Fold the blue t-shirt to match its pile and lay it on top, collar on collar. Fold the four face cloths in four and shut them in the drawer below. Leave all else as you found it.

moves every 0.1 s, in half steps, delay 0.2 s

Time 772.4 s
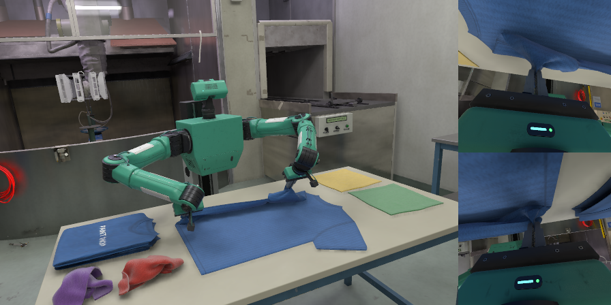C513 R444634548471560575407500464003e381579552 L559625579476574563406500465004e586566635

R501506496507500503500e530490490 L507528488506500502500e455510466
R501504498506500502500e521494489 L503516493e467504475
Re514500492 L503508499500500500500e480504486
Le490506492
hold
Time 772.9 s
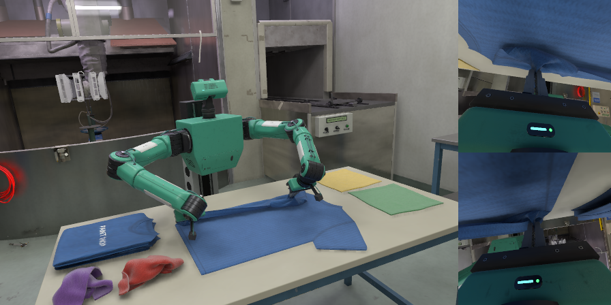C513 R445636546470553579406500465003e386576550 L561631575475571566406500465004e578569629

hold
hold
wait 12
R501498496 L502500501
R504500491498500499500 L504502495498500499500
R506502483496500499500 L506506489494502498500
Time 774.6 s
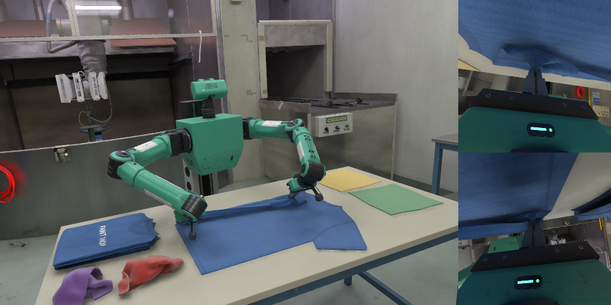C513 R445636546470553579406500465003e386576550 L561631574475571566407500464004e578569629

R508502478496498499500e526494493 L508508486493502497500
R507500481496498500500 L507506488495500496500
R505498487 L507504494496500499500
R502498494498500499500
L501498503498500499500
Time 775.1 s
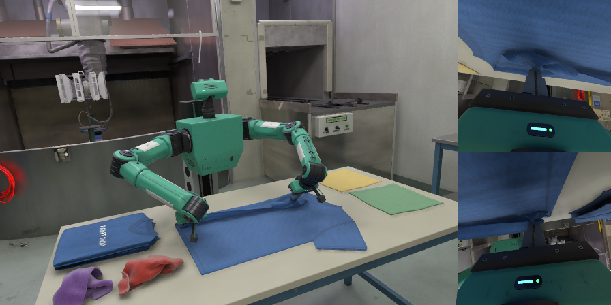C513 R447637541470556578406500465003e390575549 L563633571476574563406500465004e576571627

hold
hold
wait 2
R499498502500500500532 L499498504500500500531
hold
hold
